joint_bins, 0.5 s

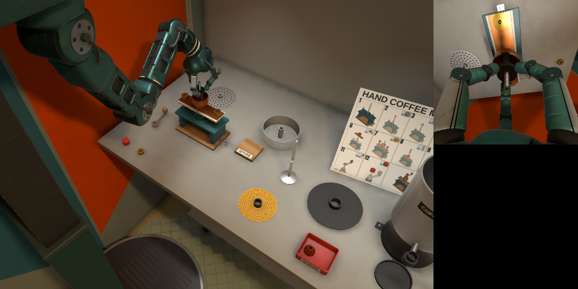R joints -19 19 98 -32 -90 -133, 510 90 970, 1 0 -100, -82 58 0, 30, tips 0 -21 152, 22 13 152, -20 12 152. Torso joints 790. Base. Camera -157 -611 1774, 48 45 -75, 67 -74 -2

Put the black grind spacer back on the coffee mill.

128 128 128 128 128 128 76 128 115 131 140 135 131 116 135 131 128 128 128 128
